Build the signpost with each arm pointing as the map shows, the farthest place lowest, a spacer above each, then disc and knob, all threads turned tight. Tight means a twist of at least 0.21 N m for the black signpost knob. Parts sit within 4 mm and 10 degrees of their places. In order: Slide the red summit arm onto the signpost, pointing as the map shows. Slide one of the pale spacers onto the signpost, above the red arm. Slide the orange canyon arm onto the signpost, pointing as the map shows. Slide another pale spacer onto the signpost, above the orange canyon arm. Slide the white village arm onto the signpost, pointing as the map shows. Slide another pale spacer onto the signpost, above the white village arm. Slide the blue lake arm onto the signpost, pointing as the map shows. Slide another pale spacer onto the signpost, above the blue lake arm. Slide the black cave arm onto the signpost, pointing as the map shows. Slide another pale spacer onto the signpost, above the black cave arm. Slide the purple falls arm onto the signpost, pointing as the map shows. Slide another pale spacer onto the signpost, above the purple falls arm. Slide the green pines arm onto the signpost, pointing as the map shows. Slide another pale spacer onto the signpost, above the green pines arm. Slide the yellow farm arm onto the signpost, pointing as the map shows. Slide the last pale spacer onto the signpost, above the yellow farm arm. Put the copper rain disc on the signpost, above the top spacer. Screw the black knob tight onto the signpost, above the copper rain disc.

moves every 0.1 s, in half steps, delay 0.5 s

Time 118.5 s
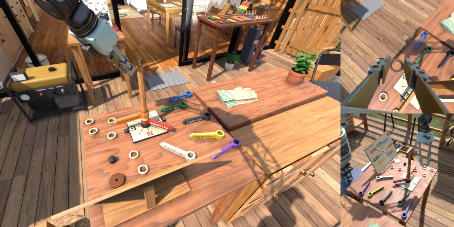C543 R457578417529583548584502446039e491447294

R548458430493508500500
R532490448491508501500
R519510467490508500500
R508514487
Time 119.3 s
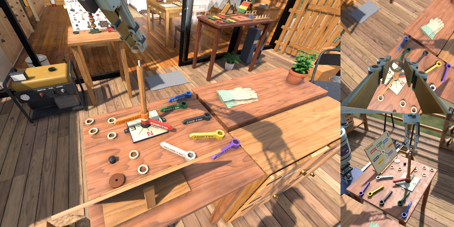C543 R473548394529584546583502444039e508419272

R500518500498500501500
R501538502
R501550502498500501500
R502550499
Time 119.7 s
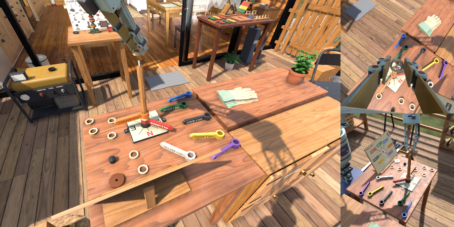C543 R474550393531585543581500442039e508420273

R500542500
R500536500
R500530500
R500534500
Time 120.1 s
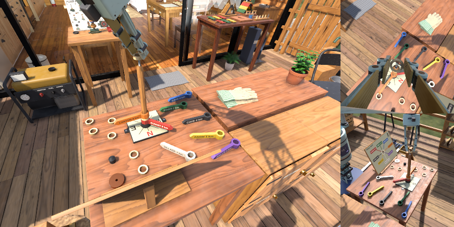C543 R474555393530585543581500442039e507421274

R500548500
R500562500
R500580500
R500590500
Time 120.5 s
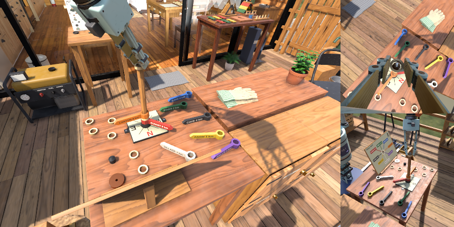C543 R474564393530585542581500442039e505424278

R500594500
R500594497
R499594498
R498592501
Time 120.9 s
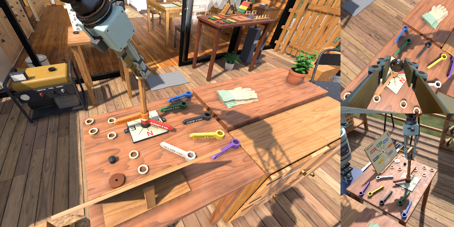C543 R474578393530585542581500442039e501431283

R500588500
R502580499
R502558499
R500540500
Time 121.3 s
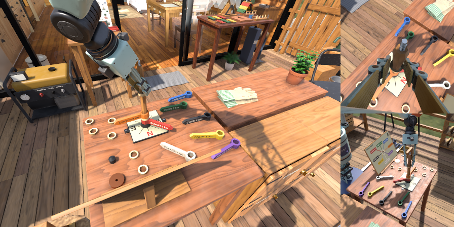C543 R474596393531585542581500442039e497438289

R499526498
R500520500500500503517
R500510500
hold
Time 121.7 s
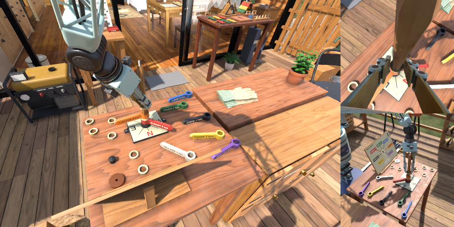C543 R474616393531585543581500442039e491451298

hold
hold
hold
hold
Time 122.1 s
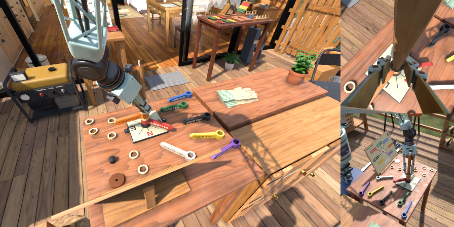C543 R474620393530586542581501442039e490453299

hold
R493484490
R485470479
R481456469
R479456466
R477454457499502498500
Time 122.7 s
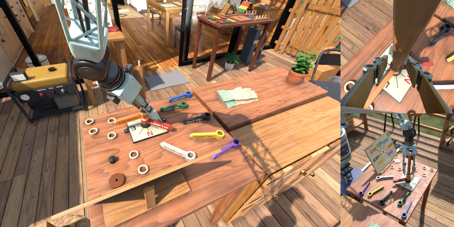C543 R474620393529586542581501442056e490453300

R480460448497508500496
R497486443494522502500
R518514441492538503491
R545542442490558507500
